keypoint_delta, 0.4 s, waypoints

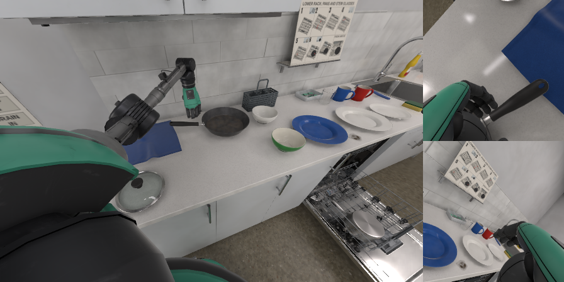R 590 245 307, 24 81 54, 29 -59 75, 96, tips 15 -12 123, 22 106 124, 3 106 126, -13 106 122, -28 104 102. L -126 370 657, -15 83 54, -25 -56 79, 48, tips 15 -15 124, 21 -78 125, 4 -78 125, -12 -79 121, -27 -81 109. Base. Head 35 40. Camera 1418, -1 66 75, 100 2 0

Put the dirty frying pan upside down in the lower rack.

Rt500500500i500500501m500500500l500500500 L504568493489499500498503495t500501500i500500500r500500500l500500500 B500500500 E500500
